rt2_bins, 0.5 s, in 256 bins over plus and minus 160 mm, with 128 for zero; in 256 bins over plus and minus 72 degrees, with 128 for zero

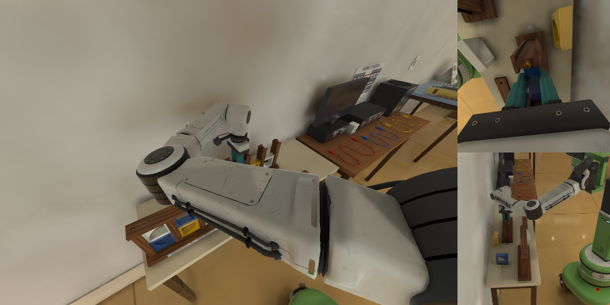R 701 -323 162, 0 0 -100, 87 -49 0, 25. Base. Head -60 41. Camera 485 122 643, 38 -65 -66, -86 -50 0

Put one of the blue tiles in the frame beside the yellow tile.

0 128 128 89 128 128 128 151 128 128 128 128 128
